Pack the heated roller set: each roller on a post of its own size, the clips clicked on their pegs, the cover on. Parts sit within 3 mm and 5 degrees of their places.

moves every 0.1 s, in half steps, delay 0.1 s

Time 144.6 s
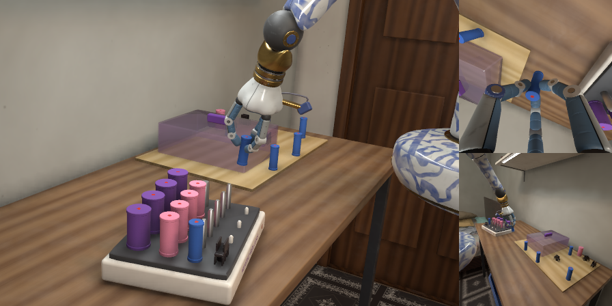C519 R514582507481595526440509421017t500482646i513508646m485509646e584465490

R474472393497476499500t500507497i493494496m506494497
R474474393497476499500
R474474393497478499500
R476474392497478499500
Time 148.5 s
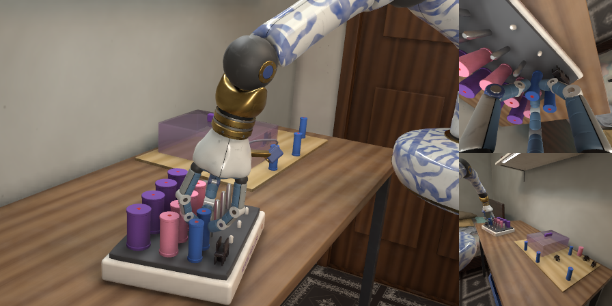C519 R495590430480598508496507400017t500482646i513507646m485508646e570495466

R500496500t500498500i502501500m498501500
R500492500t500498500i502501500m498501500
R500484500t500494500i506504500m495503500
R501474502500502500500t500493500i508505500m494504500
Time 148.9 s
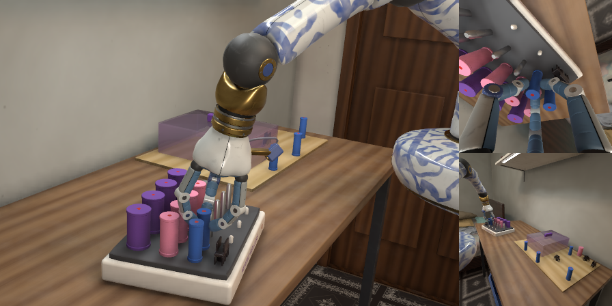C519 R495589430480598508496507400023t500479647i516509646m483509646e570495466

R503456505498508501500t500495500m494504500
R505442513498514501500
R511438533498518501500
R518446556498518501500
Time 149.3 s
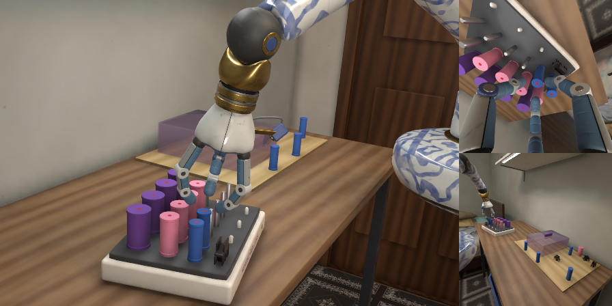C519 R496579431480598508489506401038t500473647i523513646m477513646e572490467

R527460584498518501500e533430539
R534476600497518499500e536432544
R535490607497520499500e533440546
R536500608499520498500
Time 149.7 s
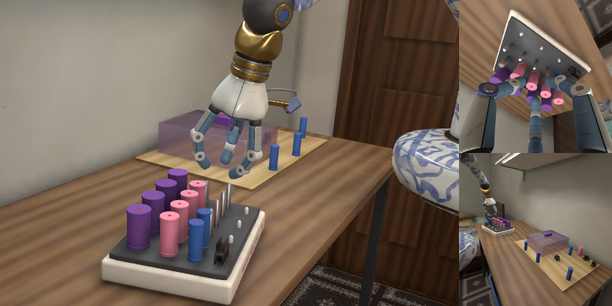C519 R502572449480598508476504403038t500473647i523513646m476514646e579476475

R536506608500518500500
R536506608498518501500
R536506608498518501500
R536506608500518500500
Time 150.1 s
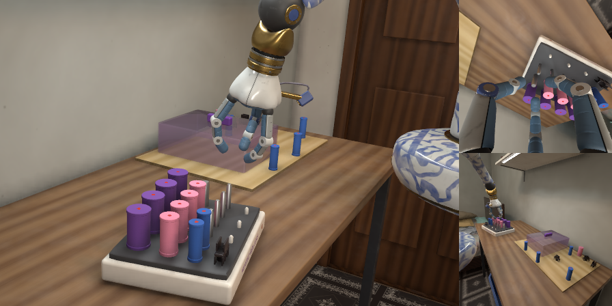C519 R509573471480598510463502407038t500473647i523513646m476514646e585466485

R536508608500518500500
R536508608497518499500
R536506608497518499500
R535506607498520501500
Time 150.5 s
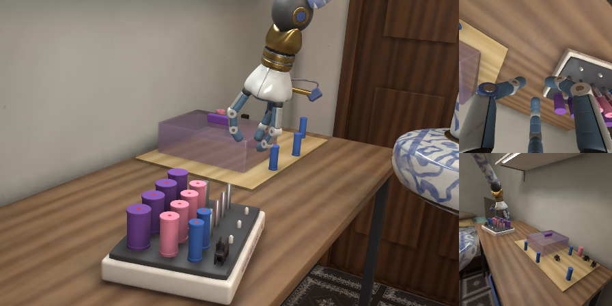C519 R516574491481598511453500412038t500473647i523513646m476514646e590460494

R537506606498520501500
R536506608500518500500
R536508608500518500500
R536508608498518501500
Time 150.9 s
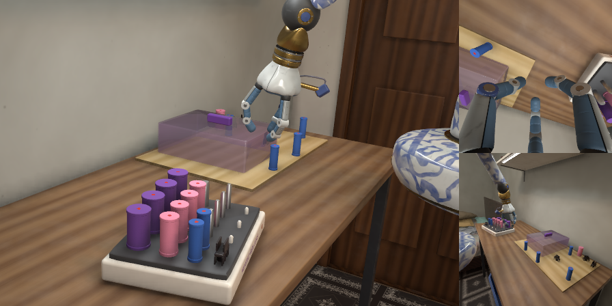C519 R525576516482598512440499420038t500473647i523513646m476514646e594457503

R538506607498518501500
R538506607499518503500
R537506606499518503500
R536506608498518501500
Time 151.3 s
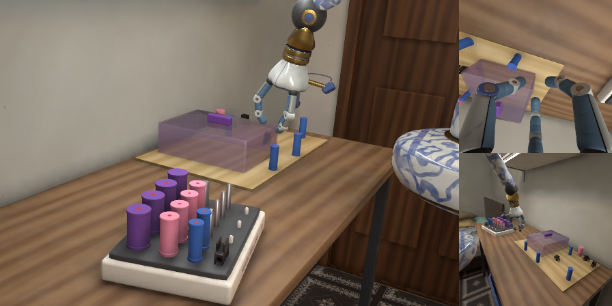C519 R533577538482597513430496428038t500473647i523513646m476514646e596456512

R536506608498518501500
R536506608499518503500
R538506607499520503500
R538508607498520501500
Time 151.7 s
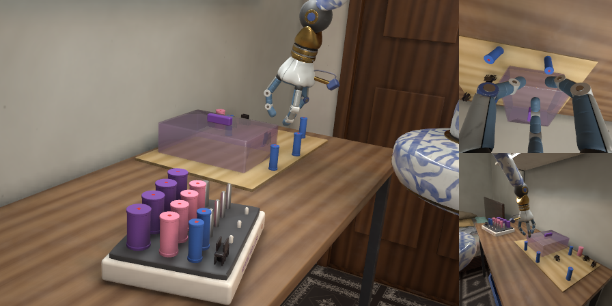C519 R540579561482597514422494438038t500473647i523513646m476514646e598457523

R538508607498518501500
R536506608501518502500
R535506607501518502500
R537506606499518503500e505522550
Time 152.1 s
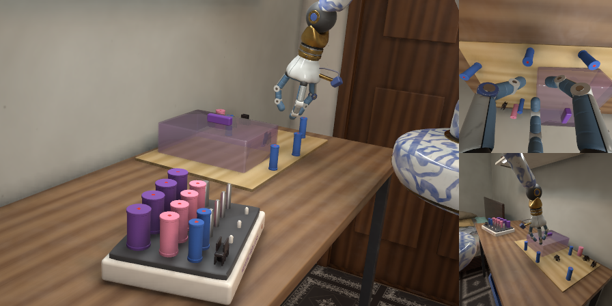C519 R547580581483597515415493448038t500473647i523513646m476514646e600460534

R538508607499518503500
R536510608500518504500
R537518606499518503500
R536522604499518503500
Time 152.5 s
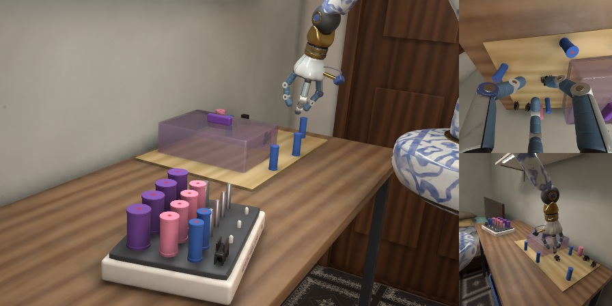C519 R555583606483597516408490461038t500473647i523513646m476514646e602465546

R532528592499518503500
R526532579500518504500
R519532558502514503500
R513526539501510502500
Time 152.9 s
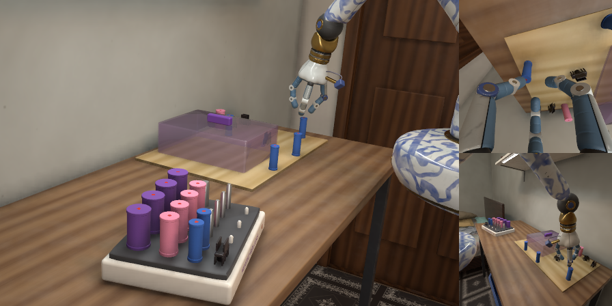C519 R562589624483597517404488473038t500473647i523513646m476514646e603474558

R505514518
hold
R500500500
hold
hold
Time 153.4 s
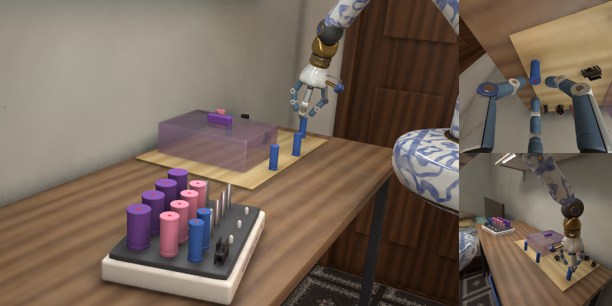C519 R563591628483597517404488476038t500473647i524513646m476514646e603478562

hold
hold
hold
R499500498
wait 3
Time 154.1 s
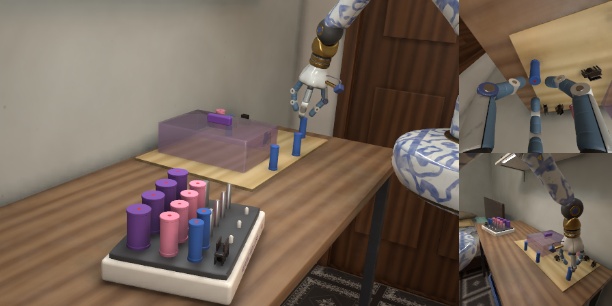C519 R563592627483597518404488476038t500473647i523513646m476514646e603478561

R502518499500502500500t500505500i496498500m503498500
R503536496
R502540499t500505500i496498500m503498500
R502528499t500505500i496498500m504498500
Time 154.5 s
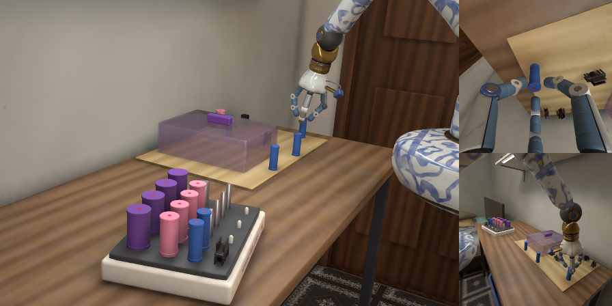C519 R563596627483597518403488477032t500477647i521512646m478512646e602479563

R500516500t500505500i496498500
Rt500505500i496498500m503498500
R500500500t500505500i496498500m504498500
Rt500505500i496498500
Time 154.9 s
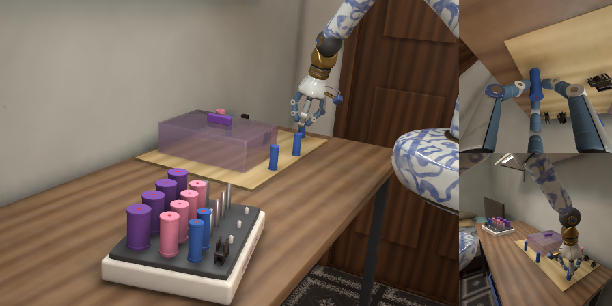C519 R563599627483597518403488477022t500483647i517510647m482510646e602482564

Rt500501500i500499500m504498500
Rt500504498i495497497m504497498
Rt500507496i490494494m509494495
Rt500512494i485492492m513492493
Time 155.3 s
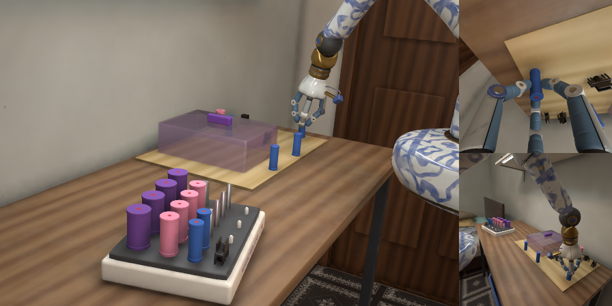C519 R563599627483597518403488477019t500484647i516509646m483510647e602481564

R499498498i487492493
R498486497t500510495m512494494
R497470490
R493448476500496500500
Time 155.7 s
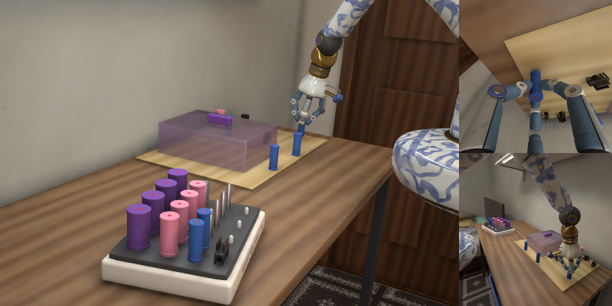C519 R563598627483597518403488477017t500485646i514509646m484509646e602481564

R487432461499490498500
R478430437499488498500
R471440416499488498500
R465456401499488498500
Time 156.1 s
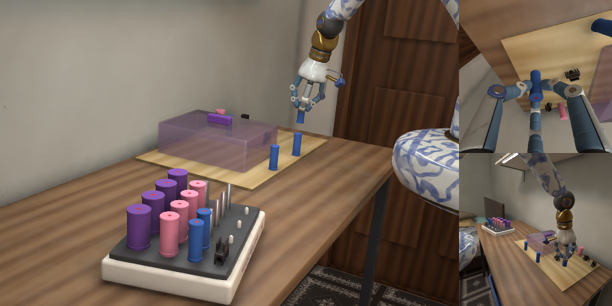C519 R559584617483597517405488471017t500485646i515508646m484509646e603471555

R462472395499488498500
R461484394499488498500
R461488391496488497500e486474439
R461492391496486497500
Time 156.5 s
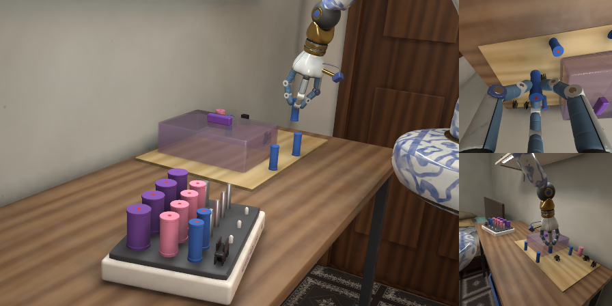C519 R552579595482597515408489463017t500485646i515508646m484509646e602462542

R461492391499486498500
R461492391499488498500
R461492391497488499500
R461494391497488499500
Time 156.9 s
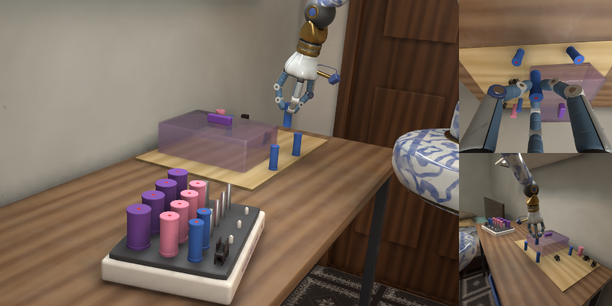C519 R545577575482597514411490455017t500485646i515508646m484509646e600458530

R461494391499488498500
R461494391499488498500
R461492391498486501500
R461492391498486501500
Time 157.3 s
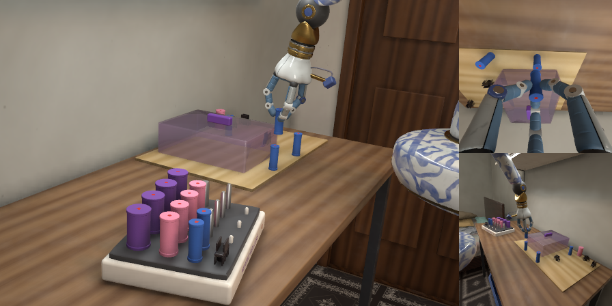C519 R535576549482598511416491447017t500485646i514508646m484509646e599456519

R461492391499488498500
R461492391499488498500
R461492391498488501500
R461492391498488501500
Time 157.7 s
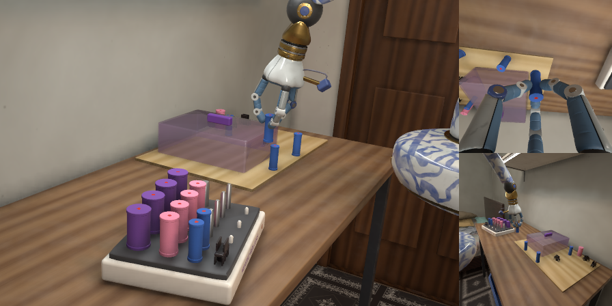C519 R528575529482598510420491440017t500485646i514508646m484509646e597456510

R461494391498488501500e483508454
R461492391498486501500
R463492390500486500500
R461492391500488500500
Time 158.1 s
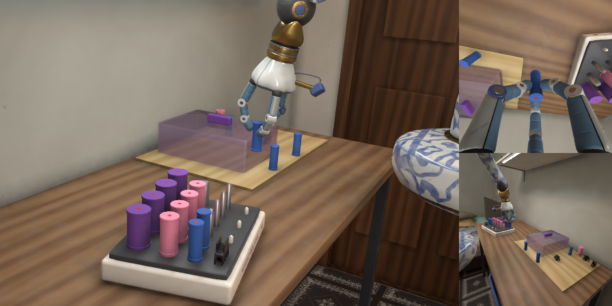C519 R519573504480598507427490433017t500485646i514508646m484509646e593457501

R461492391498488501500
R462492393498486501500
R464492392498486501500
R461494391498488501500
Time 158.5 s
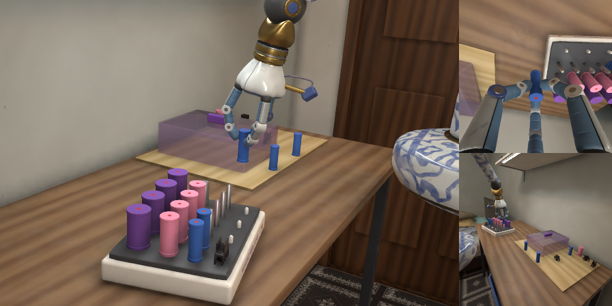C519 R511571481480598505433490426017t500485646i514508646m484509646e589461493

R461494391498488501500
R461496391498488501500
R462500393499486503500
R466506400499486503500
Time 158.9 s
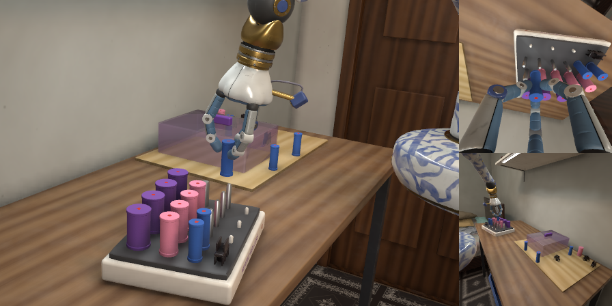C519 R503571458480598503440490421017t500485646i514508646m484509646e583468484

R470508411499488503500
R476510433499490503500t500510495i489492494
R483510454498492501500
R493506479
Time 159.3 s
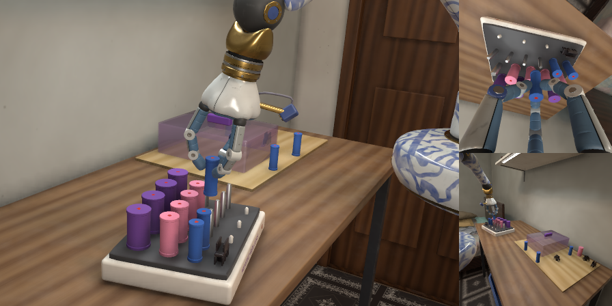C519 R497572443479598502446490417017t500485646i515508646m484509646e577477475

hold
hold
R500500500
hold
hold
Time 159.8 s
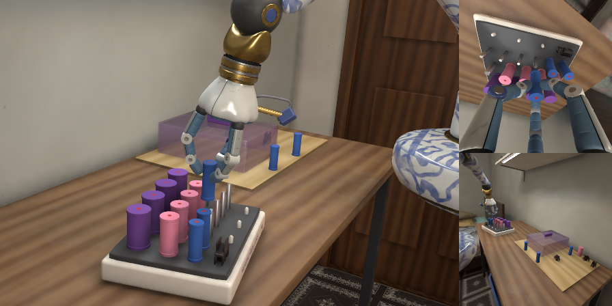C519 R496573440479598501447489416017t500485646i515508646m484509646e576479474

hold
R505504502498500501500
R508510502497500502500
R508512502
R503512501
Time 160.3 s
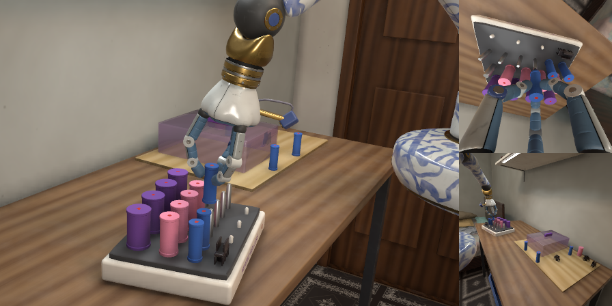C519 R497575440478598499447488416017t500485646i515508646m484509646e576479475

R500518500499500498500
R500524500
R500532500
R500540500
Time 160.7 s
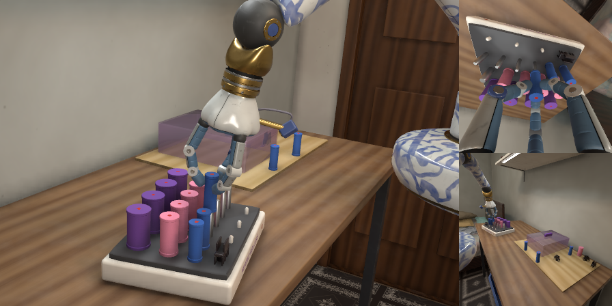C519 R498579440479598499447488416017t500485646i515508646m484509646e575480475

R498544501
R498544501i488493494m511493494
R498536501
R498526501
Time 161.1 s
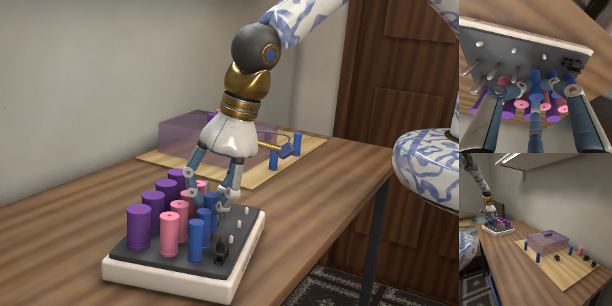C519 R498588440479598499447488416017t500485646i515508646m485509646e573484473

R498514501
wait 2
Rt500508496i491495496m508495496
R498502501t500503499i497498499m503498499
R498500501t500499500i501500500m499500500
Rt500499500i501501500m499501500
R500498500t500498500i501501500m498501500
R500494500t500498500i502501500m498501500
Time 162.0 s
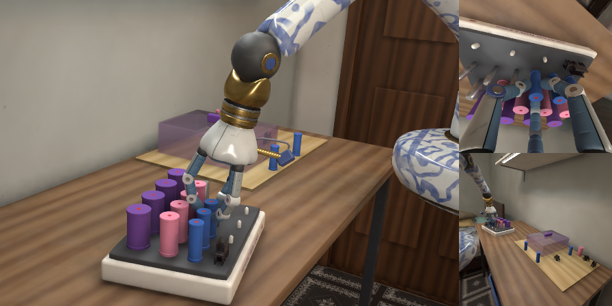C519 R498590440479598499447488416020t500483646i517509646m483509646e572485473

R500484500t500493500i505503500m495503500
R500472500t500491500i507505500m493504501e510486497
R502456503496508500500i505504500m495503501
R506444510492518498500
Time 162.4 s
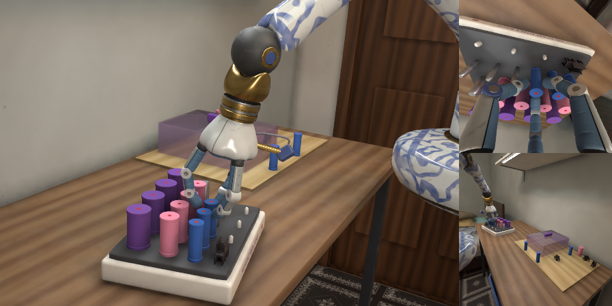C519 R497587440479598499447487416031t500477647i521511646m479512646e573484473

R512440534489522497500
R520446555489522497500t500499500
R528462578491522496500
R534478593491522496500
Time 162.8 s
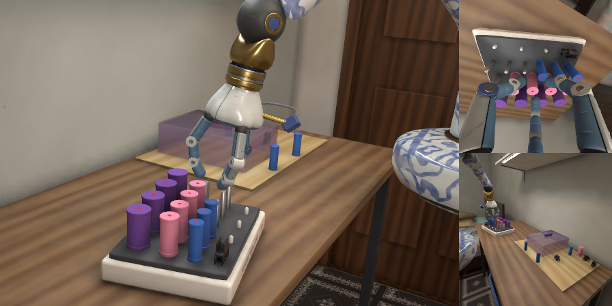C519 R500576446479598495436483425038t500473647i523514646m477513646e578474479

R536492601490522494500
R537500603490522494500
R539506602490522494500
R539508602490522494500
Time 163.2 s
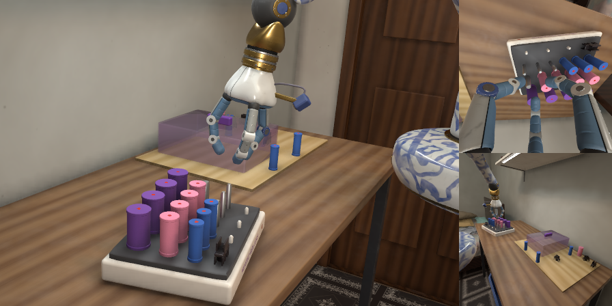C519 R507573466481598491425479438038t500472647i523514646m477513646e584465491

R537508603492522493500
R537508603492522493500
R539508602490522494500
R539508602490522494500
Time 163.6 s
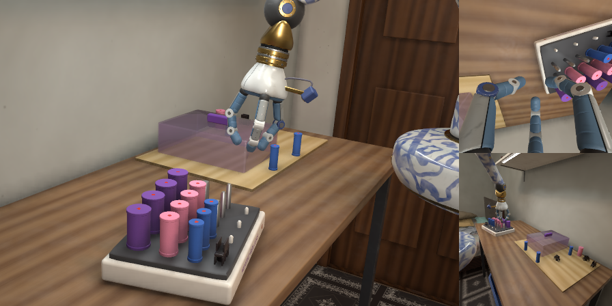C519 R515574487482598487415478452038t500472647i523514646m477513646e589460503

R537508603492520493500
R536508601492520493500
R537508603492522493500
R539508602492522493500
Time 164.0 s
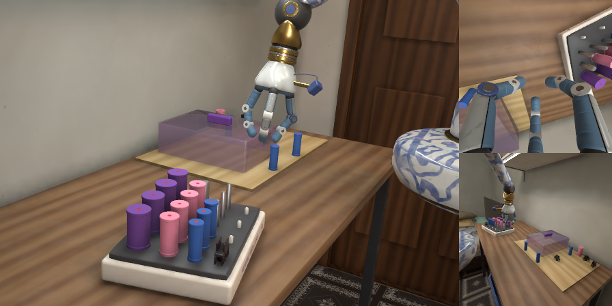C519 R524576508484597483408479467038t500472647i523514646m477513646e592458514

R539508602491522492500
R536508601491522492500e506508540
R536508601492522493500
R536508601492522493500
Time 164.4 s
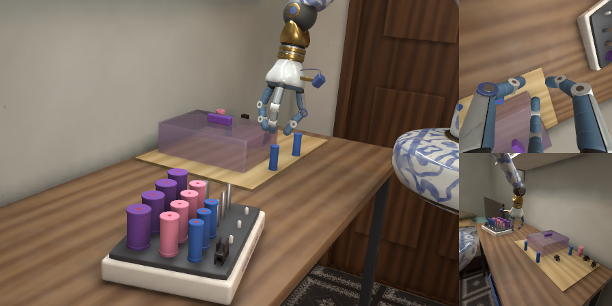C519 R531577526485597479403481482038t500472647i523514646m477513646e595459524

R539508602491522492500
R539510602492522491500
R539512602493520492500
R537514603493520492500
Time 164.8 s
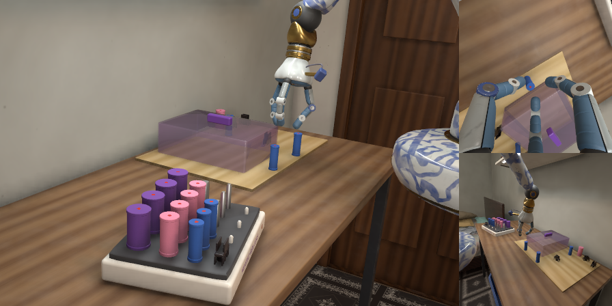C519 R540579550487596474401487501038t500472647i523514646m477513646e596462534

R537518603492522491500
R536524597492522491500
R533530587492522491500
R529534576493520492500
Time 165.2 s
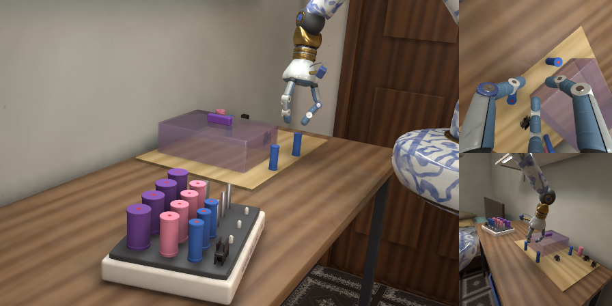C519 R548583571489595470402493517038t500472647i523514646m477513646e596468545

R521530557494516494500
R513524536497512495500
R507514517
hold
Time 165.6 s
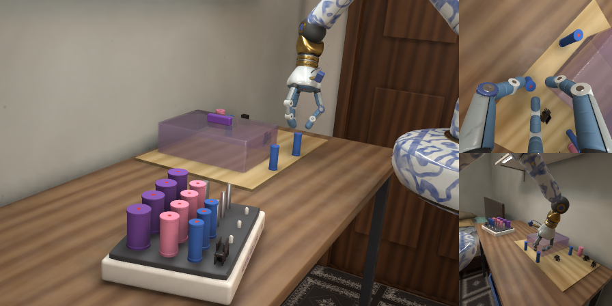C519 R552589583490594467404499528038t500472647i523514646m477513646e594476554

hold
R500498500500502500500
hold
hold
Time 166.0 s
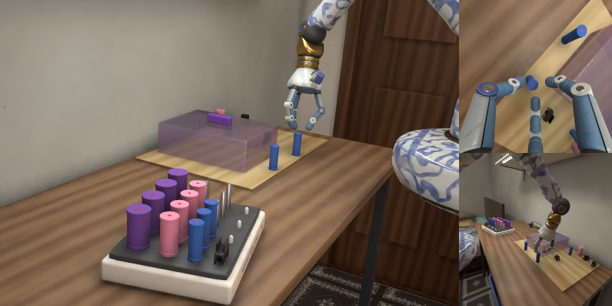C519 R553590584490594467404500530038t500472647i523514646m477513646e594476554

hold
R500522500t500505500i496498500m504498500
R502544499
R502548499500498500500t500505500i496498500m504498500
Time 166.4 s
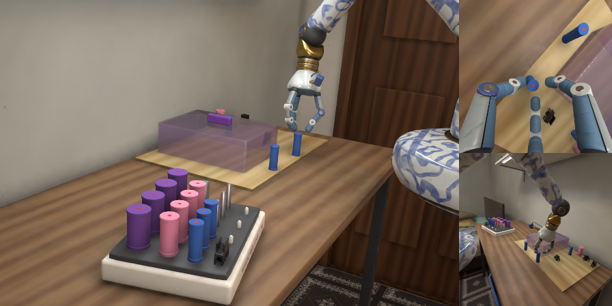C519 R553593584490594467405500530035t500475647i522513646m478513647e594477555

R500536500t500505500i496498500m504498500
R500518500t500505500i496498500m504498500
R500506500t500505500i496498500m504498500
Rt500505500i496497500m504497500
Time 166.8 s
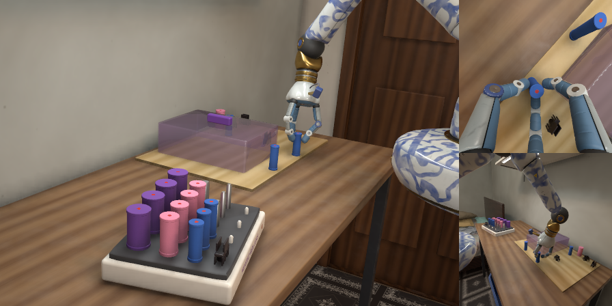C519 R553599584490594467404500529024t500481647i518511646m483510647e592482558

Rt500505500i496497500m504497500
Rt500500499i501500500m502499500
Rt500504498i495497497m505497497
Rt500508495i490494494m510494494
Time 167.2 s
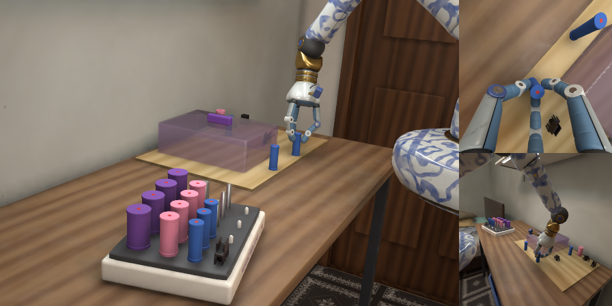C519 R553599584490594467404500529020t500483647i516510647m485509647e592482558

Rt500510495i487493493m511493493
R500498500t500508497i491495496m508495496
R500486496
R497470490
